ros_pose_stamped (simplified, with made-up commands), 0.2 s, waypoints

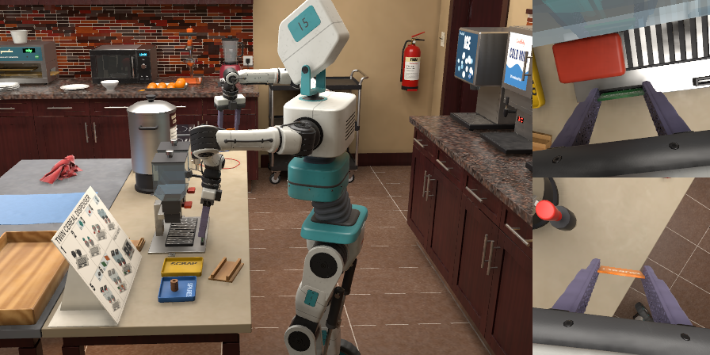R 546 -366 1065, 14 -15 -98, -74 -67 0, 63. L 414 220 849, 15 14 -98, 35 -93 -8, 63. Base. Camera -427 1995 1713, 30 -90 -32, -95 -32 0
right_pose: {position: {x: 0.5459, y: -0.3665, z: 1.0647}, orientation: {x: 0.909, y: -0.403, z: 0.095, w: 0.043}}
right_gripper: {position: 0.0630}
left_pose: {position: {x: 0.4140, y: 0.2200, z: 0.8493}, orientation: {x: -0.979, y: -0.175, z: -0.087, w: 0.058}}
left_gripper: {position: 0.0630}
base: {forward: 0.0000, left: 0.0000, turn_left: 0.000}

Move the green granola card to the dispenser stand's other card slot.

right_pose: {position: {x: 0.5460, y: -0.3666, z: 1.0646}, orientation: {x: 0.909, y: -0.403, z: 0.095, w: 0.042}}
right_gripper: {position: 0.0569}
left_pose: {position: {x: 0.4138, y: 0.2205, z: 0.8443}, orientation: {x: -0.979, y: -0.177, z: -0.089, w: 0.037}}
left_gripper: {position: 0.0570}
